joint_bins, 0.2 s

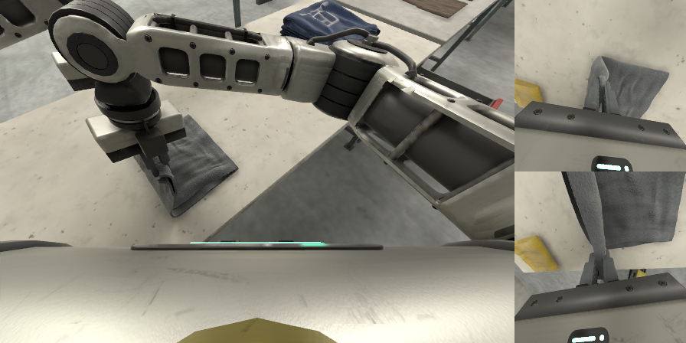R joints 79 -15 -79 87 85 -91 60, 270 192 935, -15 18 -97, 63 -74 -24, 11. L joints 87 57 -84 98 87 -107 82, 425 325 935, -16 18 -97, 63 -74 -24, 7. Torso joints 376. Base. Head 0 62. Camera 105 -1 1230, 47 0 -88, 0 -100 0

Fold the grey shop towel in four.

122 140 130 134 129 132 121 14 134 115 115 118 130 129 131 12 128 128 128 128 128 128
